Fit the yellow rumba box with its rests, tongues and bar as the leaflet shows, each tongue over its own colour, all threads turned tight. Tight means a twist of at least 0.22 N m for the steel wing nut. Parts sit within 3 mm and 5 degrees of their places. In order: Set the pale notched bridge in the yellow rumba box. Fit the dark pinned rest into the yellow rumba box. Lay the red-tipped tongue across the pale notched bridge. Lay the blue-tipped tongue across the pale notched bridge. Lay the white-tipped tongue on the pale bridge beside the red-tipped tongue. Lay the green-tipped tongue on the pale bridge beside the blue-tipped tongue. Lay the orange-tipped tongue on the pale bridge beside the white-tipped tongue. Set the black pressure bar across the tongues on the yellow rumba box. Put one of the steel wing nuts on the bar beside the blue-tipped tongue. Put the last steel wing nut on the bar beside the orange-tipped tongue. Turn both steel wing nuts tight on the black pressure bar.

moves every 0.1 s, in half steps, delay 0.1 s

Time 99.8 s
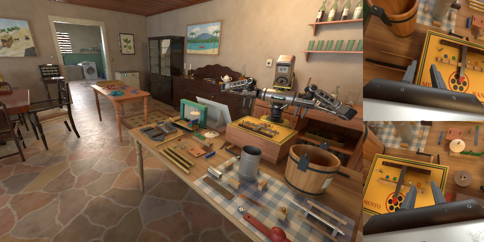C523 R637604583478584450409501542037e610583666 L710605529459584464434500575035e791594526

B497500522
L502500500 B496500533
R502500500 B495500543
L502500500 B494500553
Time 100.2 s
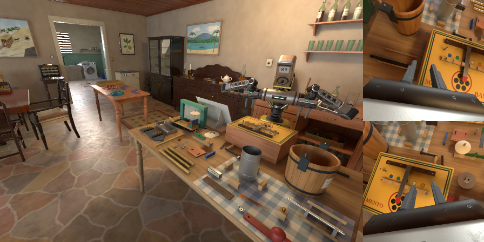C523 R643604577482584448406501535037e609583655 L720604528462584461428500569035e803594533

B493499561
R502500500 B493499568
B492499573
L502500500 B492500576
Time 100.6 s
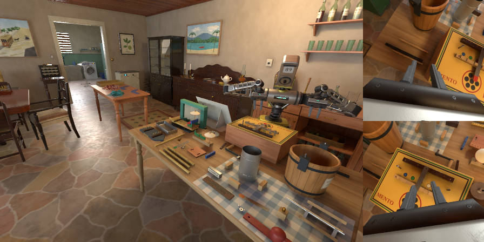C523 R658605563492584446401501516037e611583632 L743604530470584454416500555035e825594552

R502498500500498502500 B491500578
B491499578
R500500500500500500500 B492499575
B493499571
